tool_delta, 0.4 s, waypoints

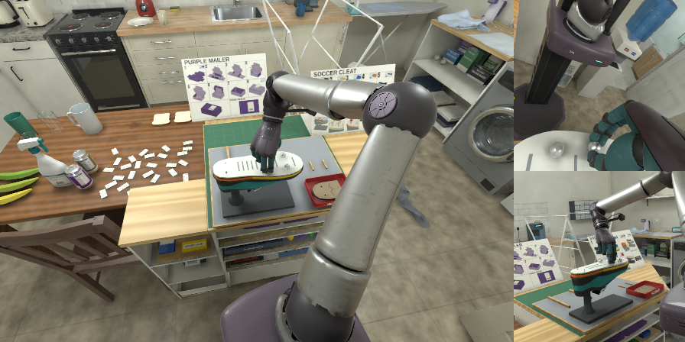R 40 537 484, 0 100 0, -34 0 -94, 10, tips 15 33 124, 23 58 125, 7 59 126, -10 43 56, -22 42 51. Base. Camera 770, 0 76 65, 100 0 0

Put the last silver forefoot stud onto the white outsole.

R500500503500500510490t500510497i499495498m500494497r500500500l501500500 B500500500
